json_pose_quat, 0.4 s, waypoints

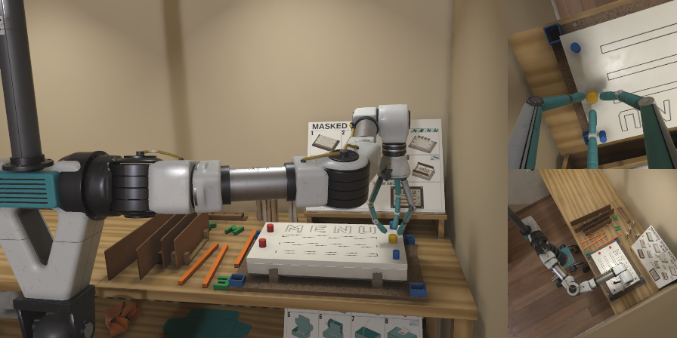R 481 -695 114, 0 0 -100, 72 70 0, 30, tips 0 -21 200, 19 11 199, -18 11 199. Base. Camera -780 -635 609, 94 23 -25, 22 -97 -6
{"arm": {"position": [0.481, -0.695, 0.114], "rotation": [0.002, 0.388, 0.922, 0.001], "gripper": 0.030, "thumb": [0.000, -0.021, 0.200], "index": [0.019, 0.011, 0.199], "middle": [-0.018, 0.011, 0.199]}, "base": [0.000, 0.000, 0.000]}

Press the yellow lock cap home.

{"arm": {"rotation": [-0.003, 0.383, 0.924, 0.000], "gripper": 0.019, "thumb": [0.000, -0.016, 0.201], "index": [0.014, 0.008, 0.201], "middle": [-0.013, 0.008, 0.200]}}
